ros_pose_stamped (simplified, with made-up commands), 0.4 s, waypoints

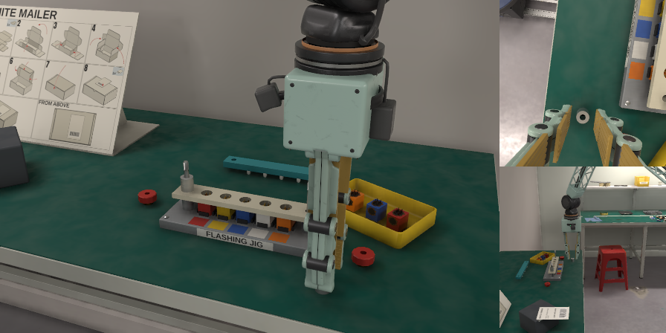R 633 -544 45, -1 0 -100, 100 0 -1, 37. Camera 109 -652 416, 84 33 -42, 36 -93 -1
pose: {position: {x: 0.6332, y: -0.5439, z: 0.0447}, orientation: {x: -0.706, y: -0.708, z: 0.001, w: 0.003}}
gripper: {position: 0.0369}

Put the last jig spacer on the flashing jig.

pose: {position: {x: 0.6332, y: -0.5439, z: 0.0296}, orientation: {x: -0.706, y: -0.708, z: 0.000, w: 0.000}}
